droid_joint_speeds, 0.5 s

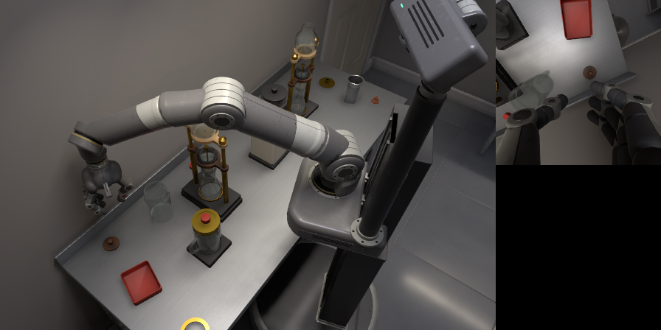R joints -25 50 -12 69 -7 71 -50, 719 217 1013, 3 3 -100, 75 65 4, 37, tips 0 -31 176, 30 29 178, 0 29 178, -30 29 178. Torso joints 832. Base. Camera 93 788 2064, 18 -61 -77, -95 -30 1

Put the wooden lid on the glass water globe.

[0.02, 0.60, 0.12, -0.57, 0.00, -0.09, -0.09, 0.76, 0.000, 0.000, 0.000, 0.000, 0.000, 0.000, 0.000, 0.000, 0.000, 0.000, 0.000, 0.000, 0.000, 0.000, 0.000, 0.000]
